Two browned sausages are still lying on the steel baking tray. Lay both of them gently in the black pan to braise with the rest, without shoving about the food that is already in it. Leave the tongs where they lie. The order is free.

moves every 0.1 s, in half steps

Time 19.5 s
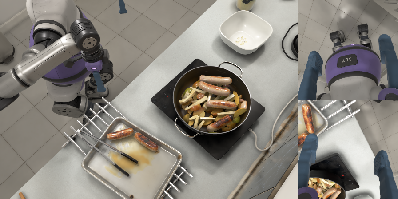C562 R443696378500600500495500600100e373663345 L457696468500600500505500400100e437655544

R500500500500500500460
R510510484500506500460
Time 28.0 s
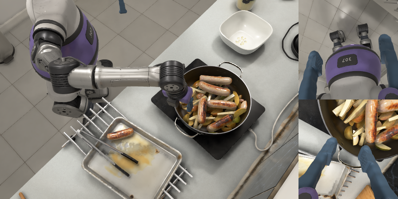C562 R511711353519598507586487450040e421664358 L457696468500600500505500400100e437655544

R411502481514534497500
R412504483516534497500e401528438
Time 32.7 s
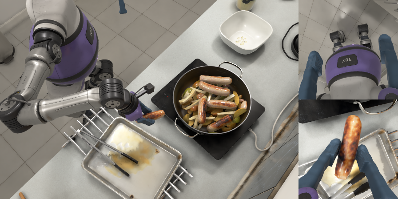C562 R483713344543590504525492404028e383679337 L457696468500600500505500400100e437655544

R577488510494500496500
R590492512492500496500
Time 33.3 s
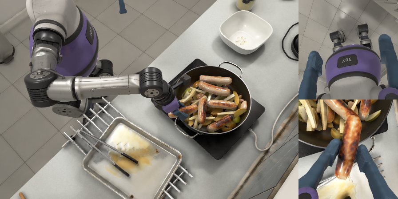C562 R515712348545589496525484404028e410665351 L457696468500600500505500400100e437655544

R601498513492498496500
R601496513492498496500
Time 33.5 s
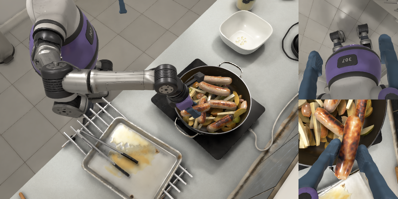C562 R526712349546589494525481405028e421665358 L457696468500600500505500400100e437655544

R593496513492500494500
R582496513492500494500
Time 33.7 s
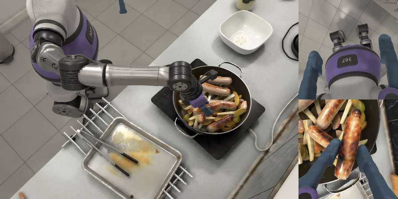C562 R534713350546588493525479405028e431667365 L457696468500600500505500400100e437655544

R558496510
R525496506
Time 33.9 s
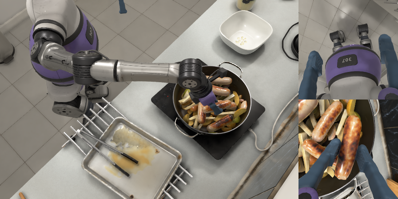C562 R543713352547588491524477406028e439671370 L457696468500600500505500400100e437655544

hold
R500494500
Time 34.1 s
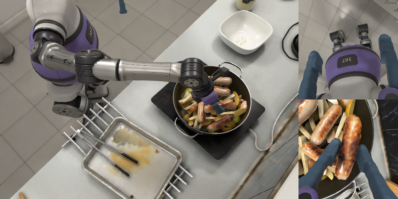C562 R544712352548587490524476406028e439671371 L457696468500600500505500400100e437655544

hold
hold
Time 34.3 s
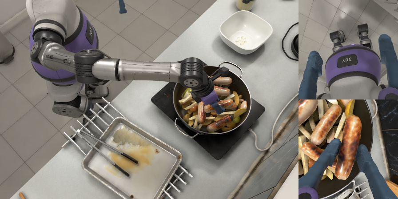C562 R544712352548587490524476406028e439671371 L457696468500600500505500400100e437655544

R518516504498500501500
R536534507496500501500
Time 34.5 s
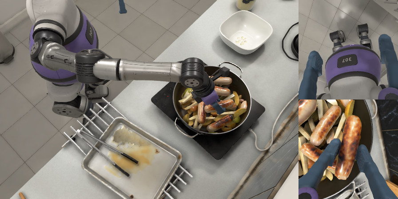C562 R546713352548587490524476406028e441672372 L457696468500600500505500400100e437655544

R533556504
R517564501498500501500e511532496
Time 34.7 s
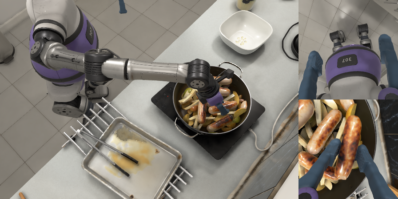C562 R549718353547588489525475406028e445677375 L457696468500600500505500400100e437655544

R504552499e500522487
R500536500
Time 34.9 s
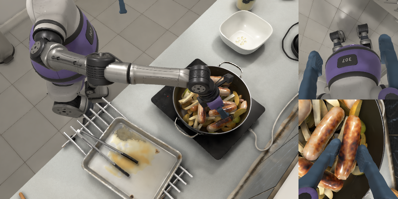C562 R550726353547588489525475406028e446679374 L457696468500600500505500400100e437655544

R500526500
R500516500
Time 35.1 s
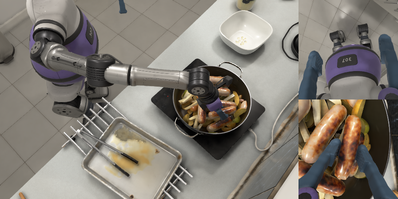C562 R550728353547588489525475406028e445680373 L457696468500600500505500400100e437655544

R498508501
hold
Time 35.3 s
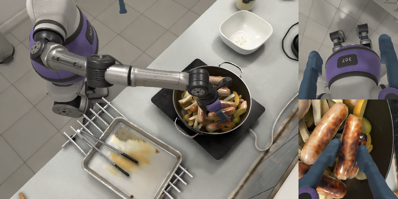C562 R550730353547588489525475406028e445680373 L457696468500600500505500400100e437655544

hold
hold
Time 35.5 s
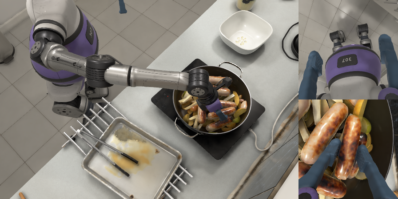C562 R550730353547588489525475406028e445680373 L457696468500600500505500400100e437655544

R500500500500500500512
hold
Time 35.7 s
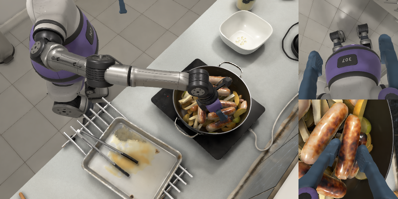C562 R550730353547588489525475406029e445680373 L457696468500600500505500400100e437655544

hold
hold
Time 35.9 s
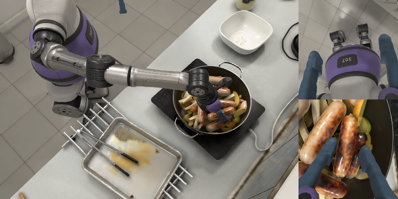C562 R550730353547588489525475406040e445680373 L457696468500600500505500400100e437655544

R501492502
R500478506
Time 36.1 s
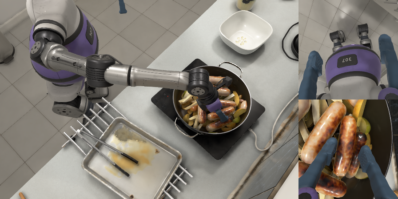C562 R550729353547588489525475406040e445680373 L457696468500600500505500400100e437655544

R496458508
R492442507
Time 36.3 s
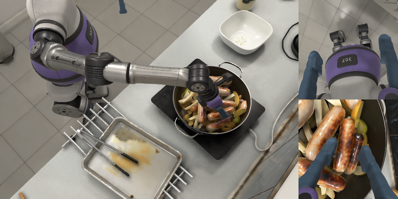C562 R550725354547588489525475406040e445678374 L457696468500600500505500400100e437655544

R481430500
R467426490
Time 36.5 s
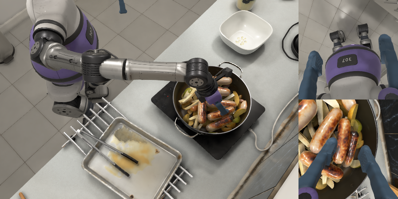C562 R548717354547587489525474406040e443675374 L457696468500600500505500400100e437655544

R449436475
R434454465
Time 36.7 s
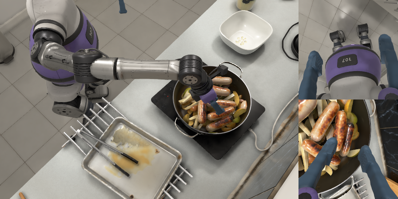C562 R541709351547587488524474406040e438670370 L457696468500600500505500400100e437655544

R425468457500500500500
R422474456
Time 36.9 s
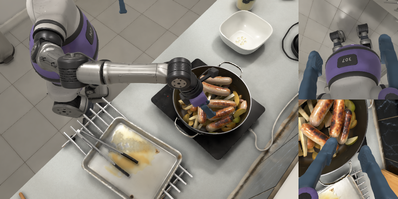C562 R532705346548587488524474407040e429665364 L457696468500600500505500400100e437655544

R428480461
R438484466
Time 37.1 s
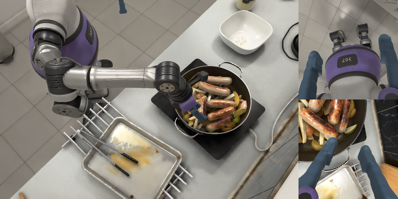C562 R525703341548587488524474407040e421663359 L457696468500600500505500400100e437655544

R458488476
R482496489
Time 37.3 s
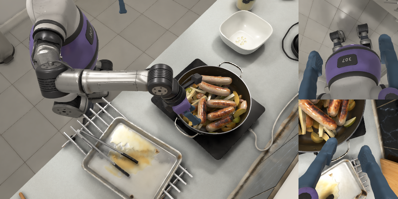C562 R521702339548587489524474406040e416663356 L457696468500600500505500400100e437655544

hold
hold
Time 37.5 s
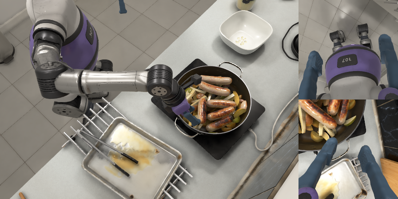C562 R521702339547587488524474406040e415663355 L457696468500600500505500400100e437655544

hold
hold
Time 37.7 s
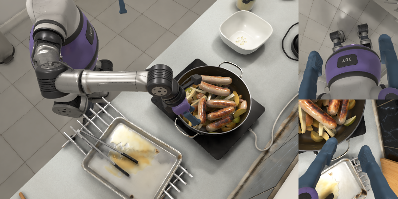C562 R521702339547587488524474406040e416663355 L457696468500600500505500400100e437655544

hold
hold
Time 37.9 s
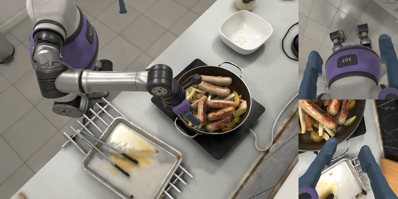C562 R521702339547587488525474406040e416663355 L457696468500600500505500400100e437655544

hold
hold
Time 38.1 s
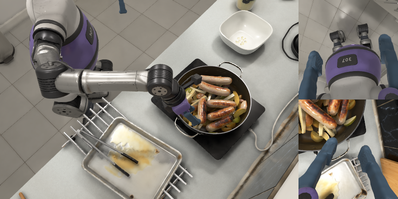C562 R521702339547587488525474406040e416663356 L457696468500600500505500400100e437655544

hold
hold
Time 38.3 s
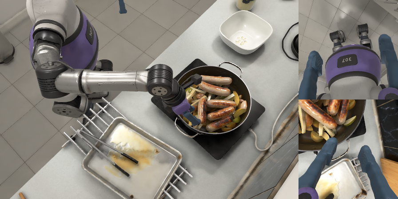C562 R521702339547587488525474406040e416663356 L457696468500600500505500400100e437655544

done
